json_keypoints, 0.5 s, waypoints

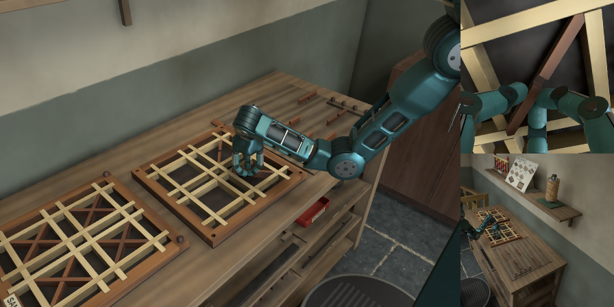R 472 168 40, 1 -3 -100, -68 73 -3, 7, tips 0 -19 153, 6 4 151, -7 4 152. Base. Camera -98 803 745, 57 -56 -60, -70 -71 0
{"arm": {"points": [470.9, 172.5, 159.7, 481.2, 158.7, 40.3, 463.1, 178.0, 39.4], "thumb": [0.0, -19.2, 153.1], "index": [6.3, 3.6, 151.1], "middle": [-7.2, 4.1, 151.9]}, "base": [0.0, 0.0, 0.000]}

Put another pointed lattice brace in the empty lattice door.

{"arm": {"points": [471.0, 172.3, 151.8, 479.1, 160.8, 32.2, 465.4, 175.4, 31.6], "thumb": [0.0, -9.9, 149.0], "index": [2.2, 1.6, 149.0], "middle": [-3.1, 2.1, 149.8]}}
